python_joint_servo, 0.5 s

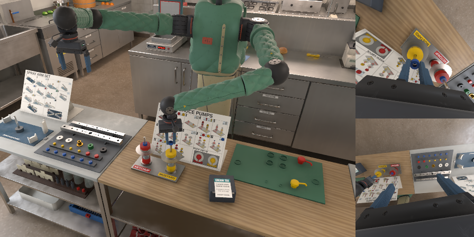R joints 107 56 -92 79 97 -103 24, 863 -518 584, 0 0 -100, 0 -100 0, 110. L joints 87 13 -104 85 88 -76 92, 799 -115 208, -1 1 -100, 34 -94 -2, 23. Torso joints 780. Base. Camera 1820 171 1044, -81 -20 -55, -24 97 0
right.servo_j([1.863, 0.982, -1.607, 1.383, 1.685, -1.798, 0.410])
right.gripper.move(0.110)
left.servo_j([1.523, 0.234, -1.817, 1.480, 1.544, -1.320, 1.602])
left.gripper.move(0.023)
torso.move(0.780)
base.move(0.000, 0.000, 0.000)

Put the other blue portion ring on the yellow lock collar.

left.servo_j([1.517, 0.232, -1.819, 1.476, 1.539, -1.316, 1.603])
left.gripper.move(0.013)
